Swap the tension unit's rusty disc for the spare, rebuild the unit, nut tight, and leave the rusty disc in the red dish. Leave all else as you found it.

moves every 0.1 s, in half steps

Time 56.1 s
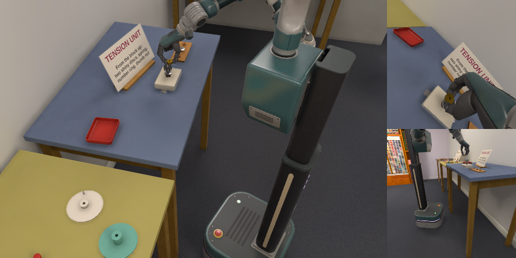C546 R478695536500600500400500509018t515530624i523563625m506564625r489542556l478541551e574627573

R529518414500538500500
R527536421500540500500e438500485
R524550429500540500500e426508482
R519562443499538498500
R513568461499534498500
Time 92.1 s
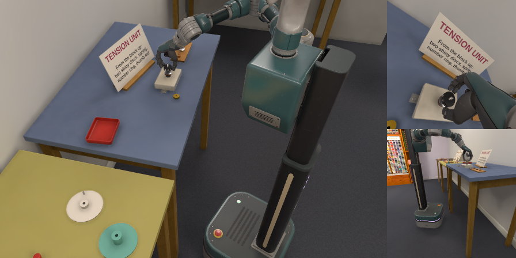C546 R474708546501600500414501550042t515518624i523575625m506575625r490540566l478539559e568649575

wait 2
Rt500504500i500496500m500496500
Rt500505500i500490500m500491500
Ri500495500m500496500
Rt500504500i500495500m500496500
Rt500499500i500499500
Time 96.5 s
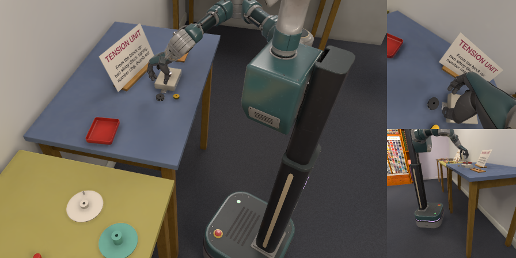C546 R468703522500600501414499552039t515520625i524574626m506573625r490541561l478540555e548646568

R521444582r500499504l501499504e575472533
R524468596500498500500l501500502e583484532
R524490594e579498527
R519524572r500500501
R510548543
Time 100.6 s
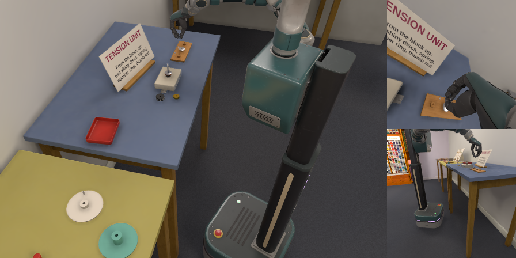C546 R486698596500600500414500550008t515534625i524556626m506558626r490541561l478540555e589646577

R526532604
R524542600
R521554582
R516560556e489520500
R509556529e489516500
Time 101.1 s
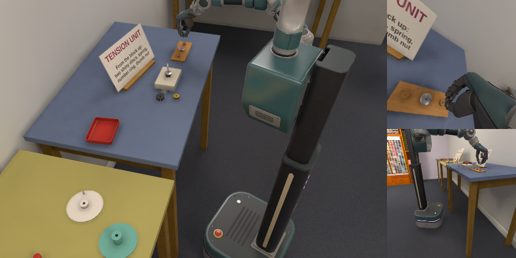C546 R491711618501600500414501550008t515534625i524556626m506558626r490541561l478540555e589651577

R504542509e489512500
R501526497t502506499m500496498
hold
hold
hold
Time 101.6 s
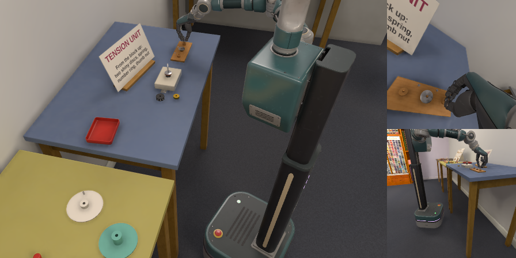C546 R491716618501600500414500550008t516534625i524556626m507558625r490541561l478540555e589652577

R501498497
hold
R501500497
R499502498
R499506496
R499508496501498502500
R501510497
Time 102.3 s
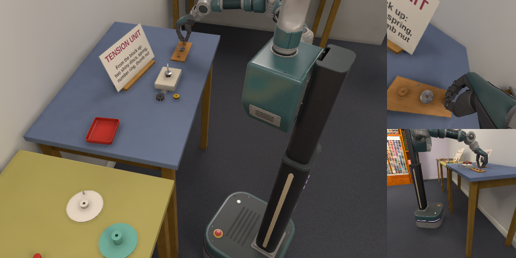C546 R491717618500600500414500550008t516534625i524556626m507558625r490541561l478540555e588653577

R501510497500500500500t500506498m499498499
R501508497
hold
hold
hold
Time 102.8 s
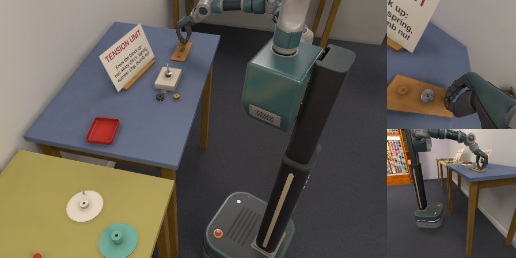C546 R491719619500600500413500550008t516534625i524556626m506558625r490541561l478540555e588654577

R500498496500502500500t500503499i500498499m500499499
Rt500500501i500499500m500499500
R500498496500504500500t500499500i500501500m500501500
Rt500499500i500502500m500502500
R501498497t500498499i500503500m500503500
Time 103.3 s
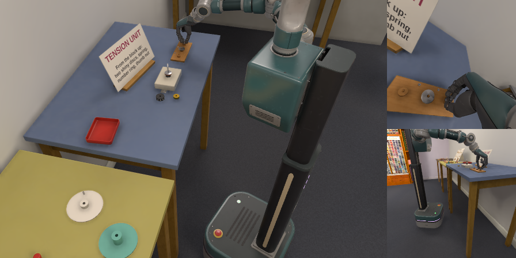C546 R491719618500600500414500552010t515532625i524556626m506559626r490541561l478540555e588654577

R501494497t500497500i500504500m500503500
R501476497t500492500i500511500m500508500r500500502l500500501
R500456494t500488500i500515500m500513500r500499503l501499503
R497434475t500491500m500511500
R493424454r500499503l501499503
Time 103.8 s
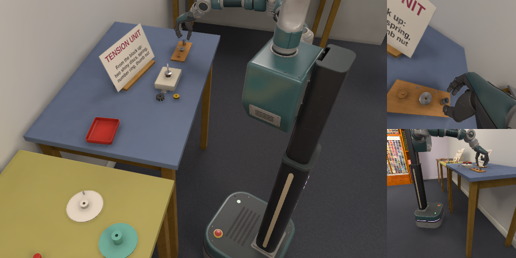C546 R491712617500600500415500552035t515522625i524572626m506572625r490540564l479539558e589651577

R484426427r500500502
R479442407r500500502
R476460395500498500500
R477470391e487478499
R476476389
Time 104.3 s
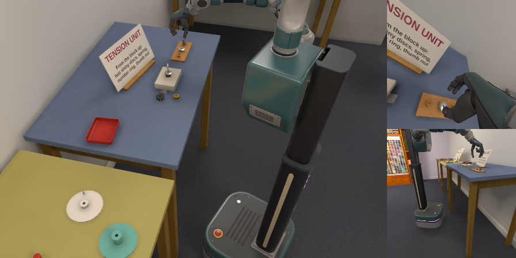C546 R486698595500600501414499551038t515520625i524574626m506574625r490540566l479539559e590646577

R475482387
R475488387499498498500
R475492387
R475496387e449492496
R475502387e447492495
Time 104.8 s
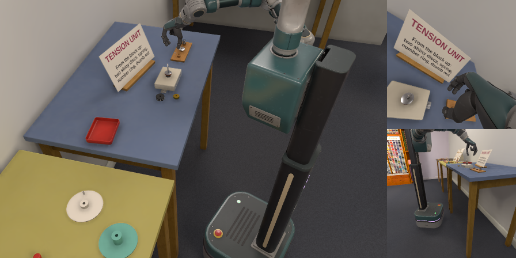C546 R479695566500600501414500551038t515520625i524574626m506574625r490540566l479539559e581644577

R477508391500498500500e441498493
R479516401e443502490
R486538432
R494562468
R501570491
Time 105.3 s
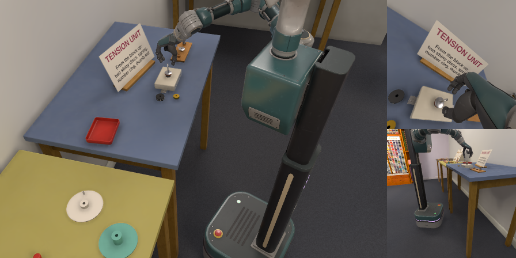C546 R474703546500600501413500550038t515520625i524574626m506574625r490540566l479539559e568646575

R501568497
R501552497
R500534496
R501516497
hold
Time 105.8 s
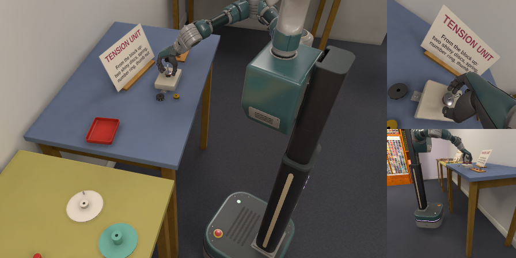C546 R474715546500600500413500550038t515520625i524574626m506574625r490540566l479539559e567652575

R501500497
hold
Rt500504500i500496500m500497500
Rt500507500i500494500m500495500
Ri500494500m500495500
Rt500506500i500493500m501495500
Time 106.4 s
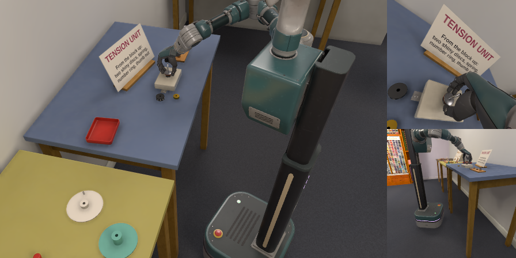C546 R474715546500600500413500550028t515526625i524568626m506569625r490540566l479539559e568652575

Rm501495500
Rt500505499i499497499m500498499r500500499
R501496497t500506498r500500497l500500498
R501482497
R499464498r500500497l501500497
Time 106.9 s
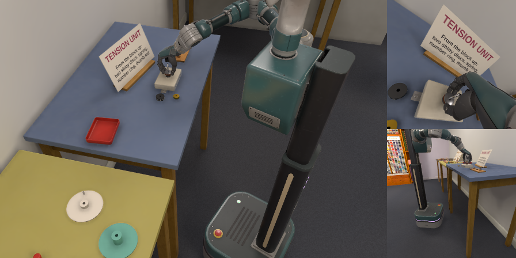C546 R475714546500600500413500550025t515527624i524567626m506568625r490540564l479539558e568652575

R499452498r500500497
R501448497l501501498
R501446497r500501498l500501498
R501446502r500501498
R504452516
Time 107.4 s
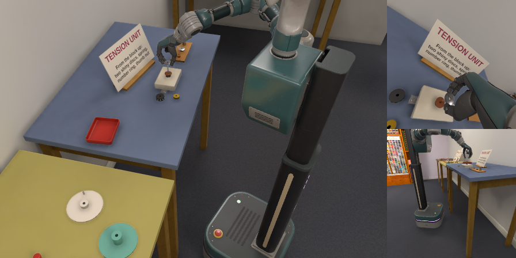C546 R475701547500600500413500550025t515527624i524567625m506568625r490541560l479540555e569647575

R509460535e527480504
R517476566e550486508
R523488592
R527502608
R526512610
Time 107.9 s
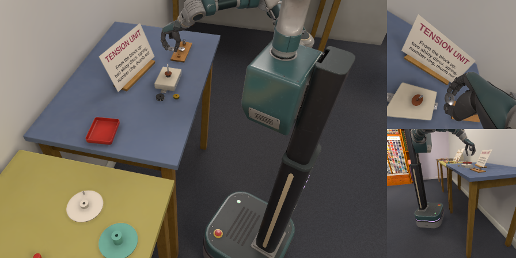C546 R479696565500600500413500550025t515528624i523567625m506568625r490541560l479540554e580645577

R524530606
R523540598e535512501
R521556582
R517564564
R510568537
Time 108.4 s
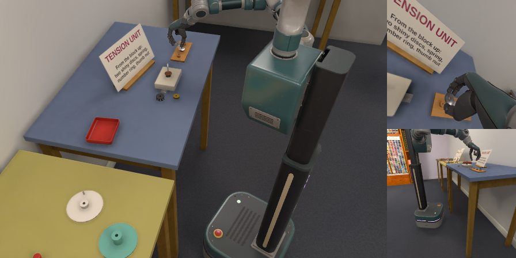C546 R484708589500600500413500550025t515528624i523567625m506568625r490541560l479540554e588649577

R504558516
R503544501
R501532497
R501518497
hold
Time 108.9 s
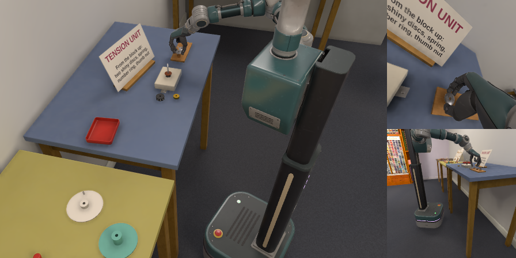C546 R485719592500600500413500550025t515528624i523567625m506568625r490541560l479540554e588653577

R500498496
hold
hold
hold
R500502496
R502506495
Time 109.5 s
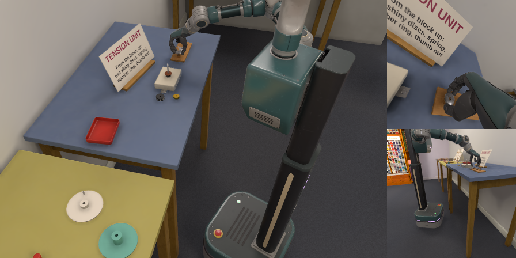C546 R485719592500600500413500550025t515528624i523567625m506568625r490541560l479540554e588654577

R502510495
R501510497
R501510497
R501510497
hold
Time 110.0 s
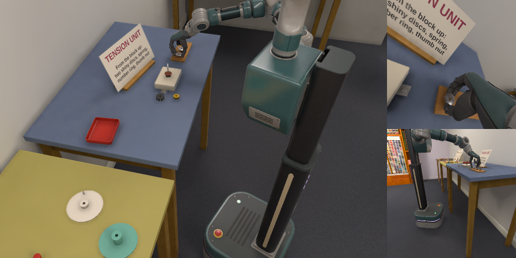C546 R485722591500600501413500550025t515528624i523567625m506568625r490541560l479540554e588655577

hold
hold
R499498496500502500500t500502500i500499500
Rt500499500i500499500m500499500
R500498496500504500500i500501500m500501500
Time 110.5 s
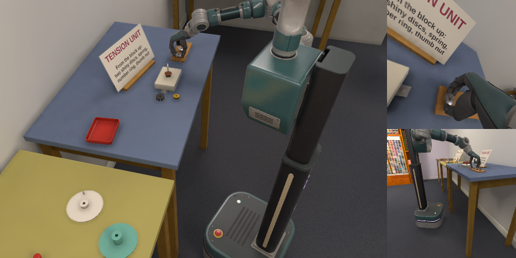C546 R485722591500600500414500551026t515527624i524567626m506568625r490541560l479540554e587655577

Rt500499500i500502500m500502500
R501498497500502500500t500498500i500503500m500503500
R501494497t500497500i500503500m500504500
R501476497t500495500i500505500r500500502l500500502
R500454496r500500503l500499502
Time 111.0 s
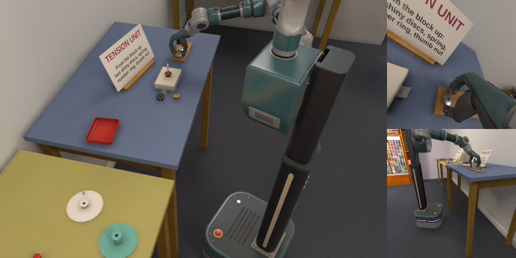C546 R485719591500600500415500552035t515522624i524572626m506573625r490541561l479540555e588654577

R497428488i500502500r500500503l500498503e507470502
R494412474r500500503l501499503
R488412447500498500500
R482426421r500500502
R479446401r500500502l500501501
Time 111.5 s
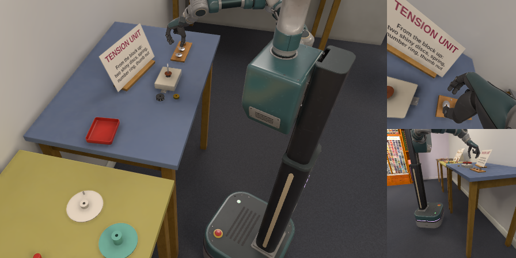C546 R482699580500600500414500552037t515521624i524573626m506573625r490541565l479539559e587647577

R475462392500498500500
R475478387l500500501e454484497
R475488387e444486494
R475502392499498498500e439490492
R477518404
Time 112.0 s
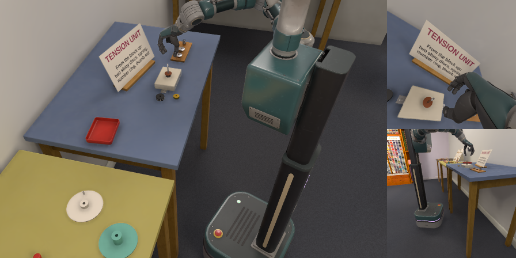C546 R476696552500600500414500550037t515521624i524573626m506573625r490541566l479539560e574644576

R487542439
R495564472
R502576493
R503572497
R501554497
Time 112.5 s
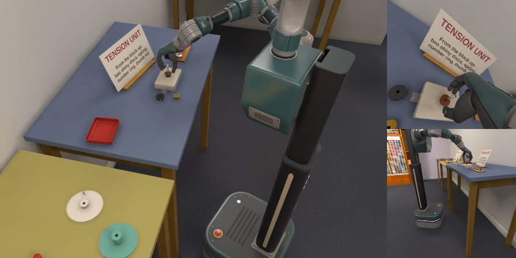C546 R475713547500600500413501550037t515521624i524573626m506573625r490541566l479539560e568651575

R500534496e497514499
R501516497e500502500
R501506497
hold
hold
Rt500503500i500496500m500497500
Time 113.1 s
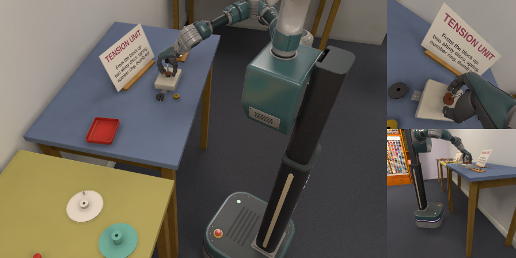C546 R475716546500600500413500550037t515521624i524573626m506573625r490541566l479539560e568653575

Rt500505500i500494500m500495500
Rt500505500i500494500
Rt500505500i500494500m500495500
Rt500504500m500495500
Rt500501500i500498500m500499500
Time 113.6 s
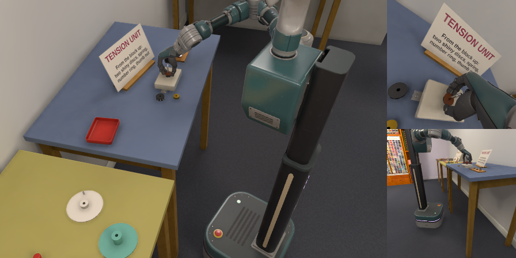C546 R474716546500600500413500550026t515526625i524566626m506567626r490541566l479539560e568653575

R501496497t500504499i500498499r500500498l500501498
R501482497m500500499r500500497l500500497
R501466497t501506499i499495499m500496499
R501454497r500500497l500500498
R501450497l500501498
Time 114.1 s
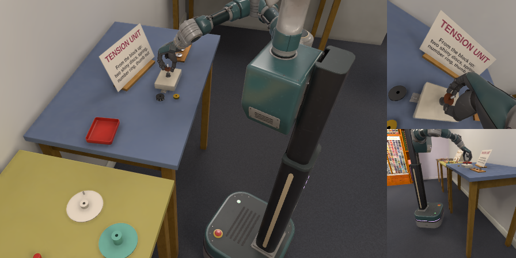C546 R475710547500600500413500550025t515526625i524566626m506567625r490541563l479539557e568650575

R501448497t500506499r500501498
R499446496
R496452489e492474497
R486458475500498500500r499500499l501500499
R466470451502496499500
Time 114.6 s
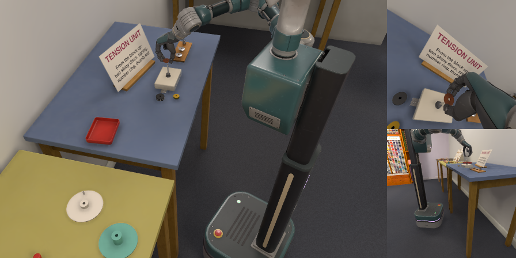C546 R473697544500600500413500550025t515526625i524565626m506566625r490541561l479540555e567644575

R448482428502496499500
R437492411500496500500e410492467
R435498405500494500500i500496499r500500499e409494460
R435500405501494502500e408496452
R435502405501496502500t500507498e411502447
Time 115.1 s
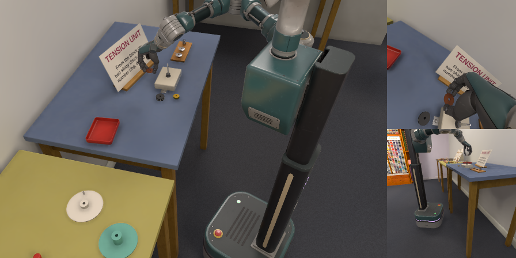C546 R456696521500600500411500545025t515526625i524565626m506566625r490541560l479540554e545642565

R435504405501496502500l500501499e412506440
R435508405500494500500e416506434
R436510407500494500500e420506428
R436512407500494500500
R438516406
